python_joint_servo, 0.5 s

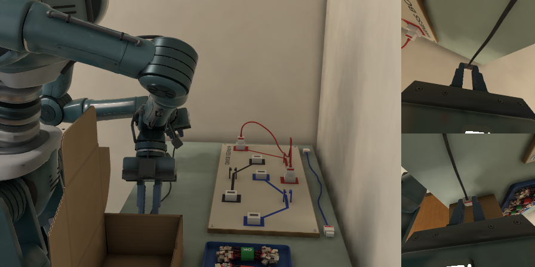R joints 75 -1 -126 99 -104 88 19, 277 -72 834, 2 -51 -86, 100 0 3, 19. L joints -21 8 -4 119 134 96 -80, 275 396 862, 8 78 -62, -98 -6 -20, 19. Torso joints 488. Base. Camera 472 -1040 1335, -8 95 -31, 100 9 0
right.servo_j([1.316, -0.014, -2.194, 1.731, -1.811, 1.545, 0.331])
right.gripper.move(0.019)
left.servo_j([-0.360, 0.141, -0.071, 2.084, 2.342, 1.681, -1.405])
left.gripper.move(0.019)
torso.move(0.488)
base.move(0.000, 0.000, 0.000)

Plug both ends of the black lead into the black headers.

right.servo_j([1.359, 0.062, -2.061, 1.660, -1.836, 1.405, 0.353])
right.gripper.move(0.000)
left.servo_j([0.001, -0.006, 0.068, 1.937, 2.191, 1.730, -1.179])
left.gripper.move(0.000)
